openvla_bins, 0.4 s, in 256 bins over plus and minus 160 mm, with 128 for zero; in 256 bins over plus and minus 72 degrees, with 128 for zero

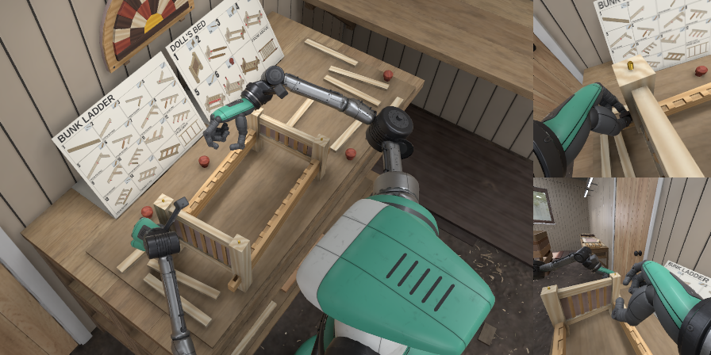R -106 -65 1280, -17 96 20, -90 -7 -43, 16, tips 17 25 106, 17 69 108, 6 44 74, -10 41 66, -21 39 59. L -271 148 1351, 21 28 94, 87 39 -31, 0, tips 17 -37 124, 17 -54 126, 6 -45 63, -10 -43 56, -22 -42 51. Base. Camera 1320, 0 -58 -82

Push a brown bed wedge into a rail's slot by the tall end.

128 128 128 128 128 128 41 128 128 128 128 128 128 128 128 128 128 128 128 128 128 128 129 130 131 127 128 128 0 128 128 128 128 128 128 128 128 128 128 128 128 128 128 128 128 128 128
